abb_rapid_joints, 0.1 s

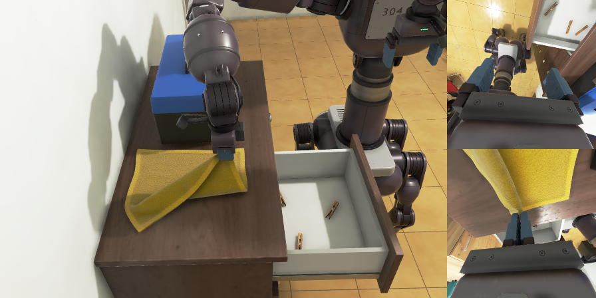R joints 108 89 -122 89 -67 67 -79, 573 -535 288, -8 0 -100, -100 3 8, 4. L joints 104 29 -60 106 -78 102 -78, 451 -84 460, -1 0 -100, 0 -100 0, 94. Torso joints 226. Camera 1298 -493 949, -75 -5 -66, -1 100 -6
T_ROB_R: MoveAbsJ [108.4,89.2,-122.3,88.7,-66.9,67.4,-78.6], vmax, fine, tool0;
T_ROB_R: g_MoveTo 3.6;
T_ROB_L: MoveAbsJ [104.1,29.0,-59.7,106.5,-78.2,101.5,-78.5], vmax, fine, tool0;
T_ROB_L: g_MoveTo 94.0;
Set_torso [226.3];

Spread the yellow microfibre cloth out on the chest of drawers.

T_ROB_R: MoveAbsJ [109.0,93.9,-123.1,96.2,-69.5,70.9,-75.5], vmax, fine, tool0;
T_ROB_R: g_MoveTo 0.0;
T_ROB_L: MoveAbsJ [104.1,28.9,-59.7,106.4,-78.2,101.5,-78.5], vmax, fine, tool0;
